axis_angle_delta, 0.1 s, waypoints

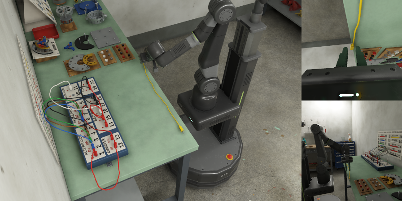R 319 -245 53, -2 -62 -79, 100 -4 0, 19. Base. Camera 826 958 1146, -27 -62 -74, -91 42 -1

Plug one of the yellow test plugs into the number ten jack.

position: 0.0 -2.7 -0.6; rotation: -0.47 0.08 -0.88 6.3
base: 0.0 0.0 0.0
